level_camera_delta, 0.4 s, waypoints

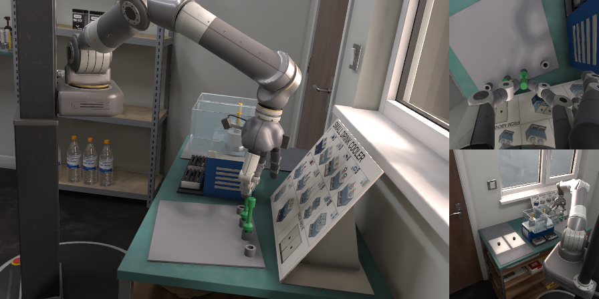R 104 392 948, -10 99 4, 37 0 93, 14, tips 0 -20 176, 30 114 165, 0 17 178, -30 114 166. Base. Camera 507, 3 31 95, 99 -11 0

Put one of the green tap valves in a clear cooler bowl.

R499475501500500500487t500506498i500487508m500492497r500487508 B500500500
